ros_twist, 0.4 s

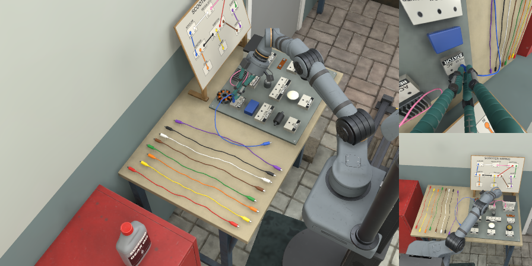R 634 -242 60, 26 53 -81, -54 77 33, 9. Base. Camera 2 911 1653, 34 -46 -82, -85 -52 -6

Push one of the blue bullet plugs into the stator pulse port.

twist: {linear: {x: -0.003, y: -0.005, z: -0.026}, angular: {x: 0.02, y: 0.00, z: 0.00}}
gripper: {position: 0.005}
cmd_vel: {linear: {x: 0.000, y: 0.000}, angular: {z: 0.000}}
